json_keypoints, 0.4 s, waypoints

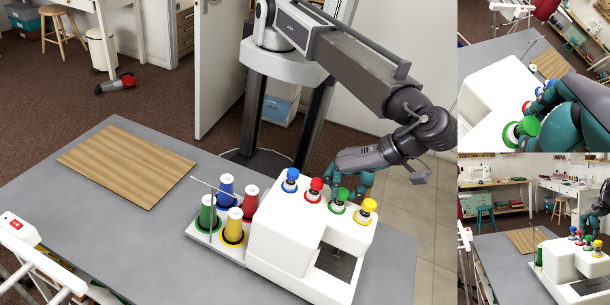R 632 486 273, 1 1 -100, 26 -97 -1, 22, tips 14 26 122, 24 63 123, 6 63 122, -8 28 64, -17 31 57. Base. Camera 1201 523 798, -65 -39 -65, -56 82 6
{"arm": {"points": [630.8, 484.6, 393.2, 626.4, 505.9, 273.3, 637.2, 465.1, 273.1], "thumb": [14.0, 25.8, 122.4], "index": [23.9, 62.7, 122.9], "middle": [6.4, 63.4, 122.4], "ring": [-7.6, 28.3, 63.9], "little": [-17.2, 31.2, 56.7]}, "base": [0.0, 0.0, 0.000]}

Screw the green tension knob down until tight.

{"arm": {"points": [633.0, 485.1, 392.8, 620.9, 504.6, 272.9, 646.3, 467.5, 272.7], "thumb": [14.0, 25.0, 122.4], "index": [23.9, 63.7, 122.9], "middle": [6.4, 64.3, 122.4], "ring": [-8.6, 28.3, 63.9], "little": [-16.7, 31.3, 57.4]}, "base": [-0.1, 0.1, 0.000]}
